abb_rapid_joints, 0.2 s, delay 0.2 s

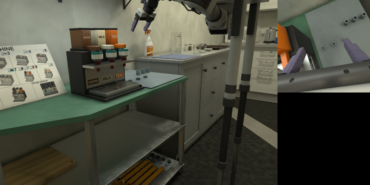R joints -100 102 67 129 82 64 -26, 660 154 1133, 61 -11 -78, -18 -98 0, 90. Torso joints 665. Base. Camera -132 1164 1103, 60 -75 -27, -79 -62 -3
MoveAbsJ [-99.7,102.2,66.9,129.2,81.9,64.2,-26.3], vmax, fine, tool0;
g_MoveTo 89.7;
Set_torso [665.0];
Set_base [0.0,0.0,0.0];

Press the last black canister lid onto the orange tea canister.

MoveAbsJ [-85.9,106.3,71.6,126.8,86.9,60.8,-35.3], vmax, fine, tool0;
Set_base [-0.1,0.0,0.0];
